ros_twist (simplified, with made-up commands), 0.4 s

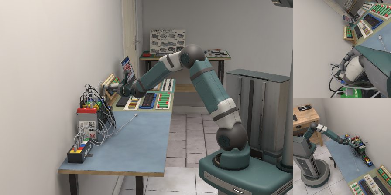R 150 -721 235, 64 -77 3, -71 -61 -35, 0, tips 18 39 106, 19 53 108, 7 44 67. Base. Camera 1084 701 681, -63 -72 -29, -75 66 -2

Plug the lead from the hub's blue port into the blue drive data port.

twist: {linear: {x: 0.044, y: -0.042, z: -0.017}, angular: {x: -0.01, y: -0.02, z: 0.04}}
gripper: {position: 0.000}
thumb: {thumb_x: 0.000, thumb_y: 0.000, thumb_z: 0.000}
index: {index_x: 0.000, index_y: 0.000, index_z: 0.000}
middle: {middle_x: 0.000, middle_y: 0.000, middle_z: 0.000}
cmd_vel: {linear: {x: 0.000, y: 0.000}, angular: {z: 0.000}}
